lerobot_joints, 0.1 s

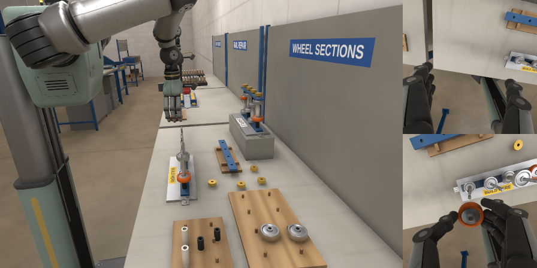R joints 109 1 -105 110 -70 12 -56, 389 60 212, 1 0 -100, -27 -96 0, 45, tips 0 -30 145, 23 28 146, 0 32 147, -23 28 146. L joints 147 57 -140 126 -74 22 -121, 425 331 301, 1 0 -100, 0 -100 0, 126, tips 0 76 145, 23 -74 147, 0 -74 147, -23 -74 147. Torso joints 849. Base. Camera 332 -915 488, 15 93 -35, 98 -17 -5
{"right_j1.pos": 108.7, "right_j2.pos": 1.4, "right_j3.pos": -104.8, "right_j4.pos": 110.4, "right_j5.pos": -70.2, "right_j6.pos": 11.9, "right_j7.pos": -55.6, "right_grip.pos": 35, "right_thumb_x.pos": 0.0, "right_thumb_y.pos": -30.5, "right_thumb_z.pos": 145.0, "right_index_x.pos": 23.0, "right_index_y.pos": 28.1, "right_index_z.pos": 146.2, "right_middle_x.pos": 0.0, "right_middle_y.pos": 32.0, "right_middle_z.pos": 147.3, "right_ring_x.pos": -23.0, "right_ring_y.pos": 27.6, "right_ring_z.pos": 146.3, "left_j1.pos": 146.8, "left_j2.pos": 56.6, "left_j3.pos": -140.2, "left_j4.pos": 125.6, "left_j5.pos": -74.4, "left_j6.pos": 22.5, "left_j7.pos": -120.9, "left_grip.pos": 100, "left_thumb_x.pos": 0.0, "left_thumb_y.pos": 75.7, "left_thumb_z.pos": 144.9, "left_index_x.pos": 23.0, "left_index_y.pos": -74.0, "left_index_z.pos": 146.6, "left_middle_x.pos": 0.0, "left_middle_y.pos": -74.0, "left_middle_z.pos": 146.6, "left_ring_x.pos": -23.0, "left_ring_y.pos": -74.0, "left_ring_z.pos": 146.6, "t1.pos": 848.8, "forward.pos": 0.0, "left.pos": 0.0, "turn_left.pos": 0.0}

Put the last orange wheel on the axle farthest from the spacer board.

{"right_j1.pos": 107.9, "right_j2.pos": 1.5, "right_j3.pos": -106.1, "right_j4.pos": 108.8, "right_j5.pos": -69.6, "right_j6.pos": 11.3, "right_j7.pos": -57.4, "right_grip.pos": 23, "right_thumb_x.pos": 0.0, "right_thumb_y.pos": -28.6, "right_thumb_z.pos": 144.7, "right_index_x.pos": 23.0, "right_index_y.pos": 28.3, "right_index_z.pos": 146.2, "right_middle_x.pos": 0.0, "right_middle_y.pos": 28.0, "right_middle_z.pos": 146.8, "right_ring_x.pos": -23.0, "right_ring_y.pos": 27.2, "right_ring_z.pos": 146.2, "left_j1.pos": 146.7, "left_j2.pos": 56.6, "left_j3.pos": -140.2, "left_j4.pos": 125.5, "left_j5.pos": -74.4, "left_j6.pos": 22.5, "left_j7.pos": -120.9, "left_grip.pos": 100, "left_thumb_x.pos": 0.0, "left_thumb_y.pos": 75.7, "left_thumb_z.pos": 144.9, "left_index_x.pos": 23.0, "left_index_y.pos": -74.0, "left_index_z.pos": 146.6, "left_middle_x.pos": 0.0, "left_middle_y.pos": -74.0, "left_middle_z.pos": 146.6, "left_ring_x.pos": -23.0, "left_ring_y.pos": -74.0, "left_ring_z.pos": 146.6, "t1.pos": 848.8, "forward.pos": -0.1, "left.pos": 0.1, "turn_left.pos": 0.0}
